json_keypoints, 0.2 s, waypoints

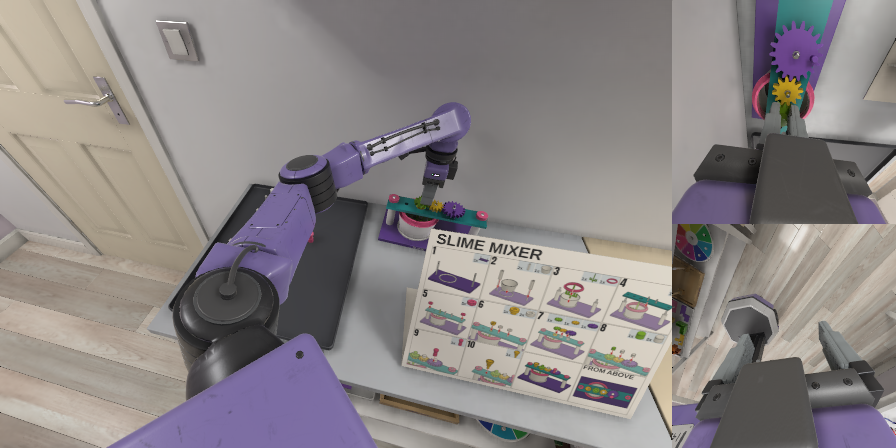R 348 -376 240, 0 0 -100, 0 -100 0, 94. L 608 438 135, 0 0 -100, -76 -65 0, 14. Base. Head 58 46. Camera 93 69 647, 37 59 -72, 85 -53 0
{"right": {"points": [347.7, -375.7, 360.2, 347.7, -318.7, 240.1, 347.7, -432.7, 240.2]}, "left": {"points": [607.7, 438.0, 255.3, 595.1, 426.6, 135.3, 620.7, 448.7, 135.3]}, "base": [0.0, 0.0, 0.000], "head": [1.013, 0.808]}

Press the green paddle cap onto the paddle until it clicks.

{"right": {"points": [347.4, -376.0, 360.0, 347.4, -319.0, 240.0, 347.5, -433.0, 240.0]}, "left": {"points": [607.5, 437.9, 252.4, 600.3, 431.1, 132.4, 615.5, 444.1, 132.4]}, "base": [0.0, 0.1, 0.000], "head": [1.011, 0.808]}
